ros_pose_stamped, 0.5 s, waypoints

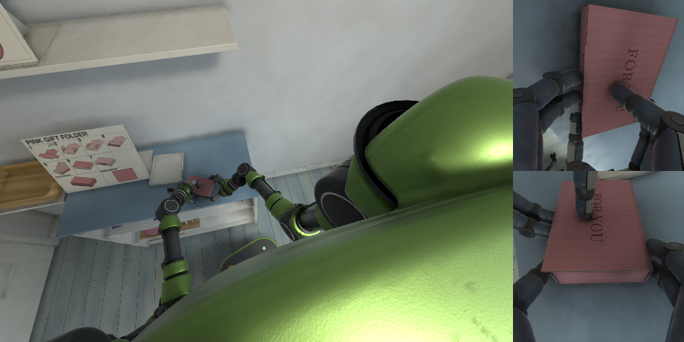R 511 0 21, 57 63 -52, 76 -65 4, 86, tips 0 -50 146, 12 53 146, -12 53 147. L 522 63 38, 28 -25 -93, 68 -63 38, 29, tips 0 22 144, 12 -24 147, -12 -24 147. Base. Camera 85 -32 893, 40 -23 -89, -51 -86 0
right_pose: {position: {x: 0.5114, y: -0.0004, z: 0.0209}, orientation: {x: -0.790, y: -0.372, z: -0.449, w: 0.189}}
right_gripper: {position: 0.0863}
right_thumb: {thumb_x: 0.0000, thumb_y: -0.0502, thumb_z: 0.1456}
right_index: {index_x: 0.0115, index_y: 0.0532, index_z: 0.1463}
right_middle: {middle_x: -0.0115, middle_y: 0.0532, middle_z: 0.1467}
left_pose: {position: {x: 0.5222, y: 0.0628, z: 0.0381}, orientation: {x: 0.899, y: 0.394, z: 0.077, w: 0.175}}
left_gripper: {position: 0.0286}
left_thumb: {thumb_x: 0.0000, thumb_y: 0.0216, thumb_z: 0.1441}
left_index: {index_x: 0.0115, index_y: -0.0242, index_z: 0.1471}
left_middle: {middle_x: -0.0115, middle_y: -0.0242, middle_z: 0.1471}
base: {forward: 0.0000, left: 0.0000, turn_left: 0.000}

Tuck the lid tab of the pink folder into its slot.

right_pose: {position: {x: 0.5109, y: 0.0003, z: 0.0197}, orientation: {x: -0.790, y: -0.373, z: -0.447, w: 0.192}}
right_gripper: {position: 0.0713}
right_thumb: {thumb_x: 0.0000, thumb_y: -0.0304, thumb_z: 0.1446}
right_index: {index_x: 0.0115, index_y: 0.0368, index_z: 0.1463}
right_middle: {middle_x: -0.0115, middle_y: 0.0299, middle_z: 0.1457}
left_pose: {position: {x: 0.5172, y: 0.0675, z: 0.0389}, orientation: {x: 0.900, y: 0.394, z: 0.074, w: 0.168}}
left_thumb: {thumb_x: 0.0000, thumb_y: 0.0270, thumb_z: 0.1473}
left_index: {index_x: 0.0115, index_y: -0.0203, index_z: 0.1456}
left_middle: {middle_x: -0.0115, middle_y: -0.0193, middle_z: 0.1462}
